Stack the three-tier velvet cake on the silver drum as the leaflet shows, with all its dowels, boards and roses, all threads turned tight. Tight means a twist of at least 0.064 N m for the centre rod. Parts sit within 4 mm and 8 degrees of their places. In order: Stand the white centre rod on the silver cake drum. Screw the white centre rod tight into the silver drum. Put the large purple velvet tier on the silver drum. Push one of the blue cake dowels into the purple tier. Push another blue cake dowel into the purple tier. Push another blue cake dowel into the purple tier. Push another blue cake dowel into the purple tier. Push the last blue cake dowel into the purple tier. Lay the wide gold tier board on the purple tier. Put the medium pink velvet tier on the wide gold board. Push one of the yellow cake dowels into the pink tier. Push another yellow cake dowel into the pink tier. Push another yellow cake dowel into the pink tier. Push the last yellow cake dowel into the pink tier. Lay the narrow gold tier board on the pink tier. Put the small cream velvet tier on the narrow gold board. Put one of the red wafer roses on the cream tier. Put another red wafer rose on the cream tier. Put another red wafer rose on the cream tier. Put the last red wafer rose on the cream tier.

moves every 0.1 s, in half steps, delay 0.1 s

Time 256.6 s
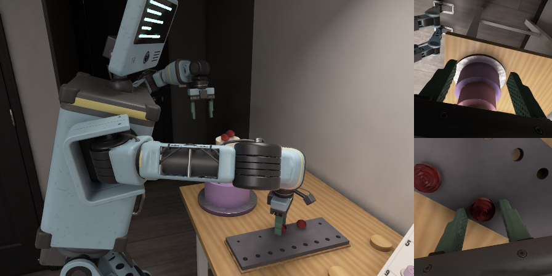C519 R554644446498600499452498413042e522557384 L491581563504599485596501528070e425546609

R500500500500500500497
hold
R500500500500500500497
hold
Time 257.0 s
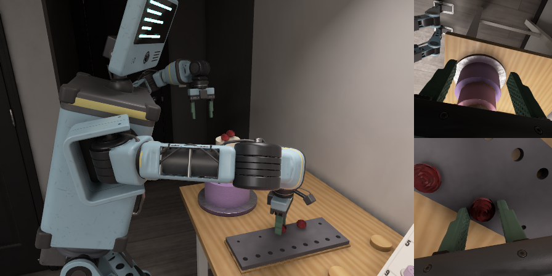C519 R554644446498600499452498413037e522557384 L491581563504599485596501528070e425546609

R500500500500500500497
hold
R500500500500500500497
hold
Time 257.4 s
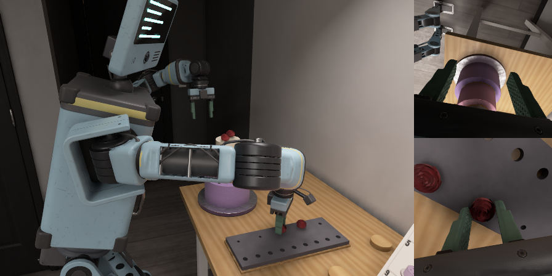C519 R554644446498600499452498413031e522557384 L491581563504599485596501528070e425546609

R500500500500500500497
hold
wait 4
R500484500
R498466502e497476497
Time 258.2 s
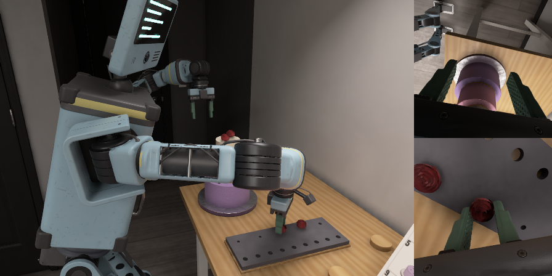C519 R554643446498600499452498413029e522557384 L491581563504599485596501528070e425546609

R491446508e495466497
R481432516e496466499
R467426529e495460503
R453430539500502500500e496460511
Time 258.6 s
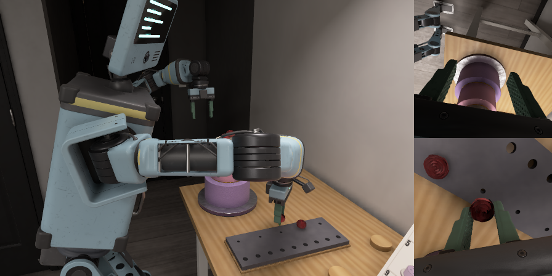C519 R551630449499600499452498413029e521549384 L491581563504599485596501528070e425546609

R446426546500502500500e495454515
R445428547
R446428546
R448428546500502502500
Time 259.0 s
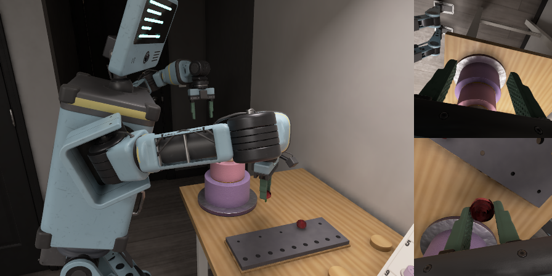C519 R539614458499600499451498413029e520539388 L491581563504599485596501528070e425546609

R448428544
R446428546
R446428546e488450539
R446428546500502500500
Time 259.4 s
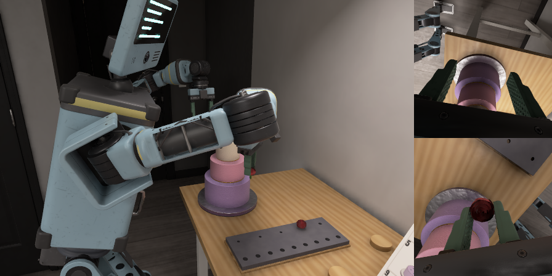C519 R528598469499600499450498413029e518530395 L491581563504599485596501528070e425546609

R446428546
R446428546
R446428546
R449430550500502500500
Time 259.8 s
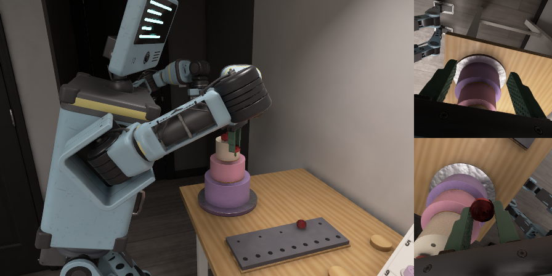C519 R516582479499600498449498414029e514521404 L491581563504599485596501528070e425546609

R458440564
R472452578e477472576
R490474588500502502500e480486588
R505492589
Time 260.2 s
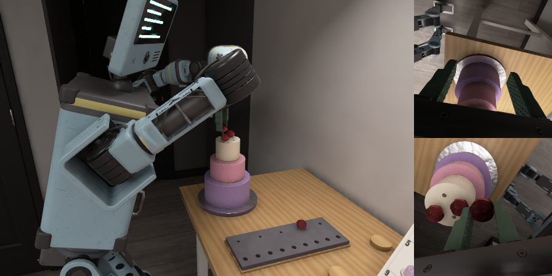C519 R509569497499600498448498415029e509515421 L491581563504599485596501528070e425546609

R511510571
R508520549
R505528523
R501528506
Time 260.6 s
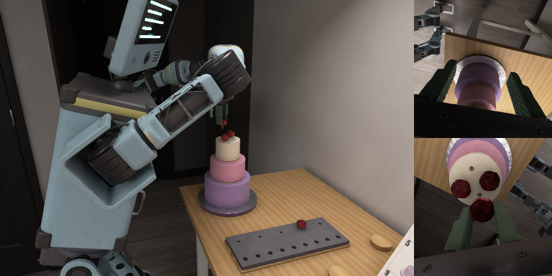C519 R510572508499600498448497415029e509518432 L491581563504599485596501528070e425546609

R502518500
R502506500
hold
hold
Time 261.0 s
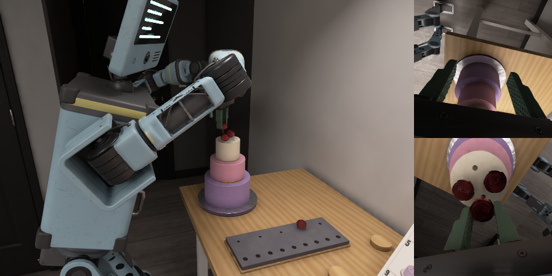C519 R510575508499600498448498415029e509519432 L491581563504599485596501528070e425546609

R498510498
R496518499
R498520498
R500518500
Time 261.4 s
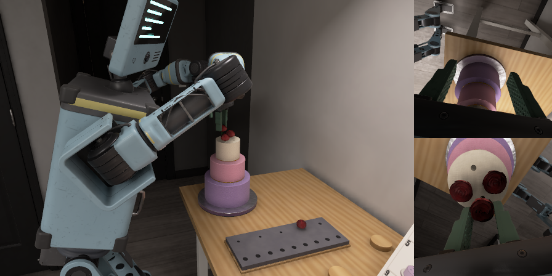C519 R510578508499600498448498415029e510521432 L491581563504599485596501528070e425546609

R500520500
R500518500
R500516500
R500514500e498496498
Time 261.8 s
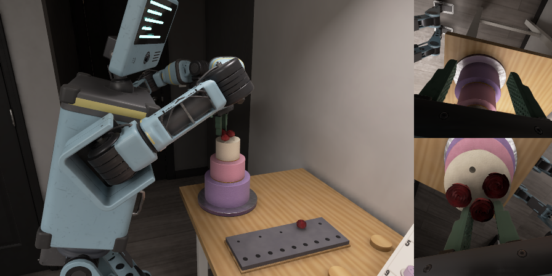C519 R510582508499600498448498415029e511522432 L491581563504599485596501528070e425546609

R500510500e498496498
hold
hold
hold
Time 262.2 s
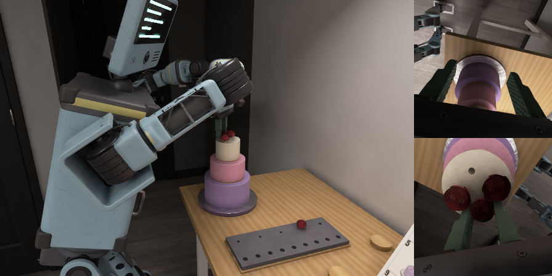C519 R510583508499600498448498415029e511522432 L491581563504599485596501528070e425546609

hold
hold
R500500500500500500507
hold
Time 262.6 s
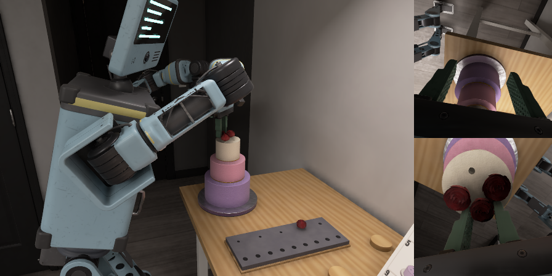C519 R510583508499600498448498415036e511522432 L491581563504599485596501528070e425546609

hold
hold
hold
hold
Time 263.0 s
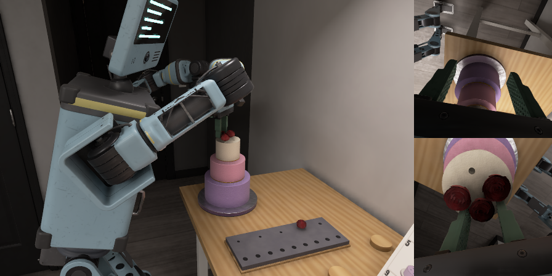C519 R510583508499600498448498415036e511522432 L491581563504599485596501528070e425546609

R500482500
R501462496500500500509
R504452471
R508454441
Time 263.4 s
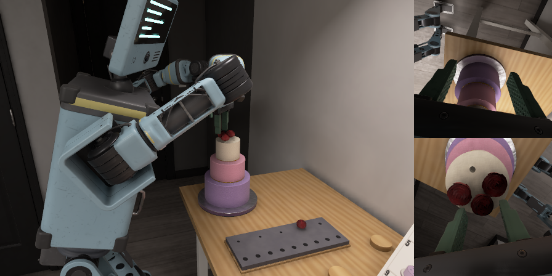C519 R510577505499600498448498415045e510519429 L491581563504599485596501528070e425546609

R515474417
R525500405500498500500e513496407
R540528412e517514417
R556544427e518526431
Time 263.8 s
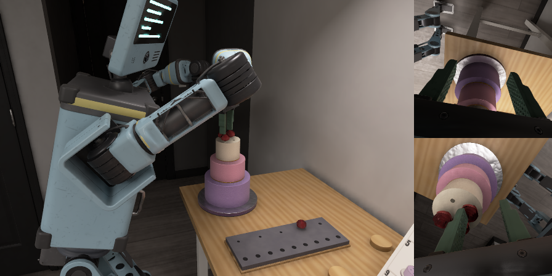C519 R517577484499600499449499414045e513519410 L491581562504599485596501528070e425545609

R568560443498498500500
R572564456
R573570458
R573566460
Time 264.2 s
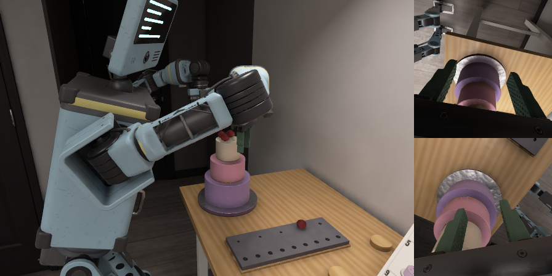C519 R531590475498600498449498414045e518528401 L491581563504599485596501528070e425546609

R573566460500498500500
R573568458
R573568460e510540481
R573566460500498498500e510538488
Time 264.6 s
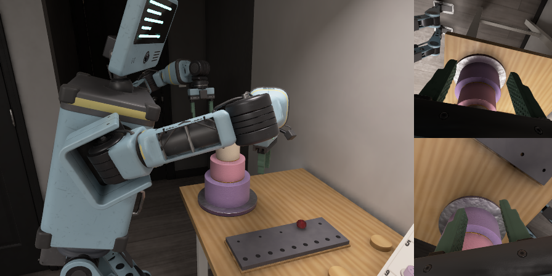C519 R549607465498600499450498413045e521538396 L491581563504599485596501528070e425546609

R573566460e509538492
R573568460e509542496
R573566460e508542500
R571568460500498500500e509546506
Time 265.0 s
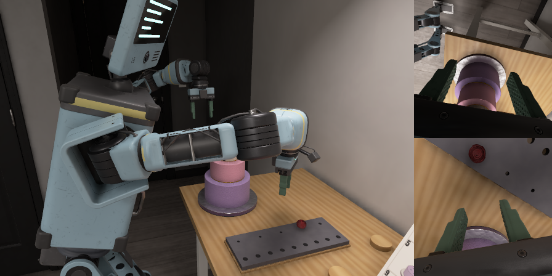C519 R563620457498600499451498413045e523548395 L491581563504599485596501528070e425546609

R562562466
R549564473
R530552485
R509538496
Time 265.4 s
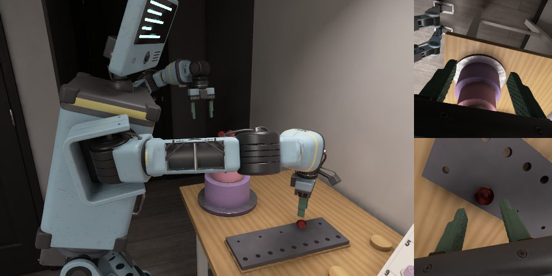C519 R574634451497600499452498412045e525557398 L491581563504599485596501528070e425546609

R500520500
hold
R500500500
hold
R500502500
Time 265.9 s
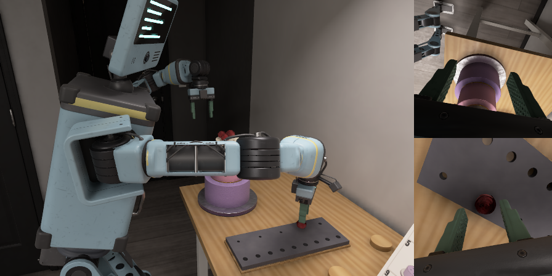C519 R574636451498600499452498412045e525559398 L491581563504599485596501528070e425546609

R500514498
R499528496
R499534496
R500532498
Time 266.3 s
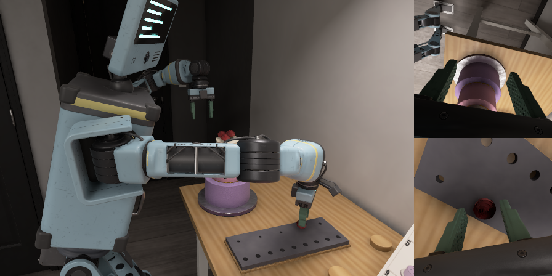C519 R574641450498600499452498412045e525562398 L491581563504599485596501528070e425546609

R500518500
hold
hold
R500500500500500500497
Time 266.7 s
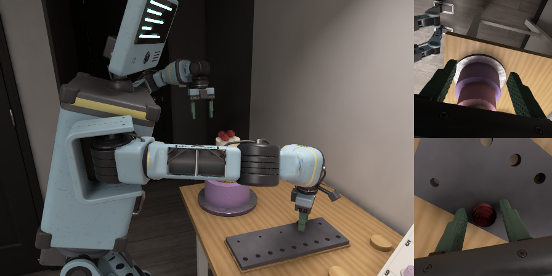C519 R574644450498600499452498412045e525563398 L491581563504599485596501528070e425546609

R500500500500500500496
R500500500500500500497
hold
R500500500500500500497
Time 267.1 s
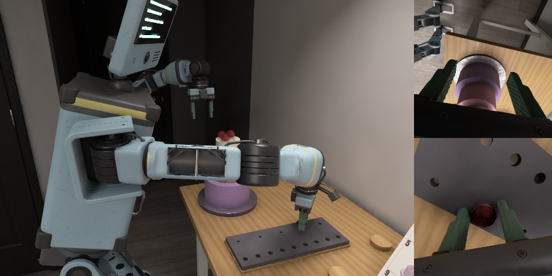C519 R574644450498600499452498412040e525563398 L491581563504599485596501528070e425546609

hold
R500500500500500500497
hold
R500500500500500500497
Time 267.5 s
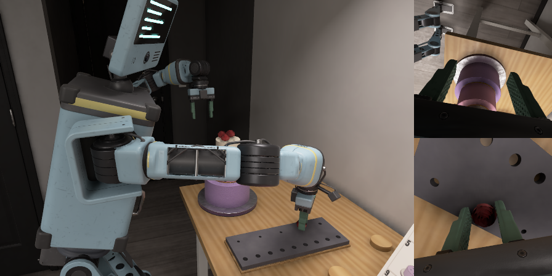C519 R574644450498600499452498412034e525563398 L491581563504599485596501528070e425546609

hold
R500500500500500500497
hold
hold
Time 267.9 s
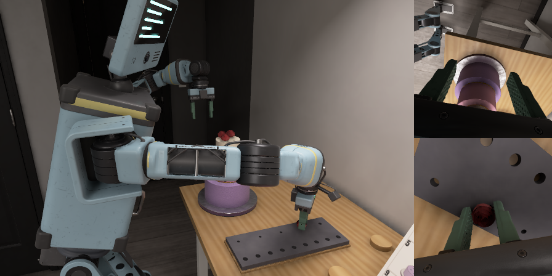C519 R574644450498600499452498412030e525563398 L491581563504599485596501528070e425546609

hold
R500482500e500484500
R498462502e499472496
R490442512e496464493
R476432523e497460495
R461422539500498500500e496454501
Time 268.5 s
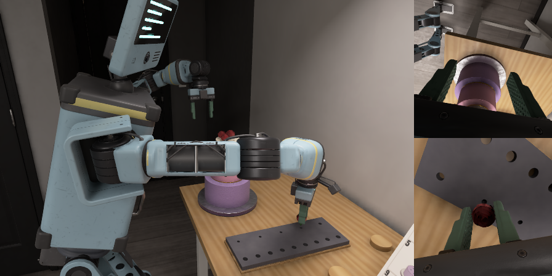C519 R572634452498600499452498412029e524555397 L491581563504599485596501528070e425546609

R447428550e495454507
R443428557
R441430558
R445428557500498500500
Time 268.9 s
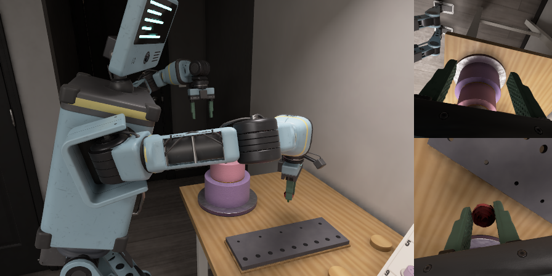C519 R561618463499600499452498412029e523545400 L491581563504599485596501528070e425546609

R443428557
R442430555500498502500e490456531
R443430557e487454535
R443428557500498500500
